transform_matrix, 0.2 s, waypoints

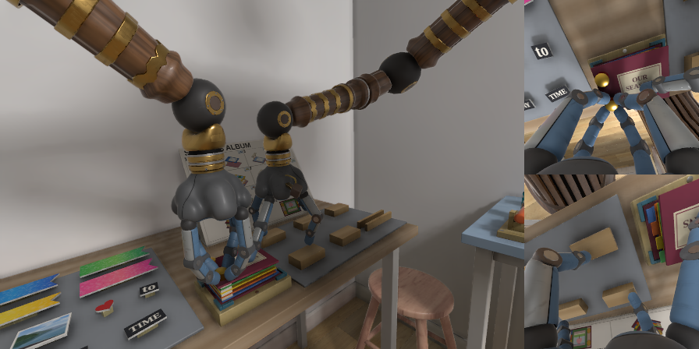R 409 256 856, 3 -3 -100, 76 65 0, 105, tips 0 -63 179, 153 0 150, 0 62 179, -146 0 158. L 278 434 882, -1 0 -100, 70 -72 0, 18, tips 0 19 178, 18 1 178, 0 -19 177, -19 1 177. Base. Camera -126 466 1125, 94 -29 -19, -31 -95 -8
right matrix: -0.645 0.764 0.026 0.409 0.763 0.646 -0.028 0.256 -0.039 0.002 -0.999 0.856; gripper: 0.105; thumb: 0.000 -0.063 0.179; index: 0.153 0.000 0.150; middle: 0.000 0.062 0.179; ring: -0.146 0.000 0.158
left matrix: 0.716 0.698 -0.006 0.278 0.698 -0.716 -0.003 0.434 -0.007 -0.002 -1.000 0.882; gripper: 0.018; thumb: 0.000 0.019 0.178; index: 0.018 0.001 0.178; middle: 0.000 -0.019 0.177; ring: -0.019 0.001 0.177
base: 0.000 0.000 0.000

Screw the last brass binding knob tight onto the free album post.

right matrix: -0.641 0.766 0.036 0.410 0.766 0.642 -0.033 0.255 -0.049 0.007 -0.999 0.855; index: 0.156 0.000 0.146; ring: -0.145 0.000 0.158
left matrix: 0.712 0.702 -0.006 0.278 0.702 -0.712 -0.003 0.435 -0.007 -0.002 -1.000 0.883; gripper: 0.003; thumb: 0.000 0.017 0.177; index: 0.016 0.001 0.177; middle: 0.000 -0.017 0.177; ring: -0.017 0.000 0.177
